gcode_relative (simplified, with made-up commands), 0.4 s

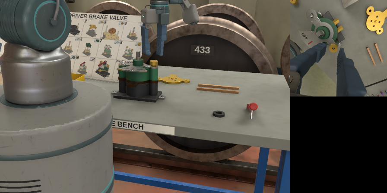R 458 -276 1019, 0 0 -100, 46 -89 0, 36. Camera -670 -273 1251, 94 3 -33, 4 -100 1

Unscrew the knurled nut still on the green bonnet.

G91 G1 X-0.1 Y-1.6 Z-9.6
